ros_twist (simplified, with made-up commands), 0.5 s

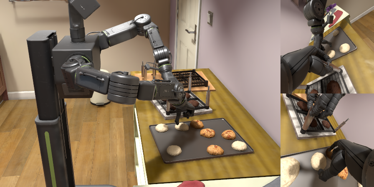R 511 -161 904, 0 0 -100, 69 73 0, 43, tips 12 1 99, 12 77 100, 5 37 62, -8 34 56, -18 32 50. L 455 -52 969, -1 -3 -100, -42 91 -3, 10, tips 13 -29 104, 20 -50 105, 5 -52 105, -9 -35 47, -18 -35 42. Camera 319 -1362 1551, 0 92 -39, 100 -1 -1

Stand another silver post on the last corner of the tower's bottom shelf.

right_twist: {linear: {x: 0.000, y: 0.000, z: 0.000}, angular: {x: 0.00, y: 0.00, z: 0.00}}
right_gripper: {position: 0.042}
right_thumb: {thumb_x: 0.000, thumb_y: 0.000, thumb_z: 0.000}
right_index: {index_x: 0.000, index_y: 0.000, index_z: 0.000}
right_middle: {middle_x: 0.000, middle_y: 0.000, middle_z: 0.000}
right_ring: {ring_x: 0.000, ring_y: 0.000, ring_z: 0.000}
right_little: {little_x: 0.000, little_y: 0.000, little_z: 0.000}
left_twist: {linear: {x: 0.001, y: 0.000, z: -0.002}, angular: {x: 0.00, y: 0.00, z: 0.00}}
left_gripper: {position: 0.000}
left_thumb: {thumb_x: -0.002, thumb_y: 0.000, thumb_z: 0.000}
left_index: {index_x: 0.000, index_y: 0.000, index_z: 0.000}
left_middle: {middle_x: 0.000, middle_y: 0.000, middle_z: 0.000}
left_ring: {ring_x: 0.000, ring_y: 0.000, ring_z: 0.000}
left_little: {little_x: 0.000, little_y: 0.000, little_z: 0.000}
